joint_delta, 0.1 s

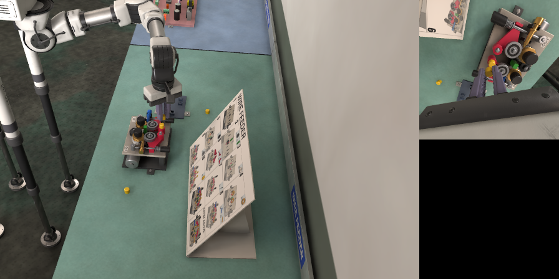R joints -20 102 85 96 78 94 -22, 698 -249 134, 0 1 -100, -81 -58 0, 14. Torso joints 570. Base. Camera 832 -1269 1016, 2 72 -69, 100 4 7

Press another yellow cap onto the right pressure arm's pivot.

R542492510482512488524486
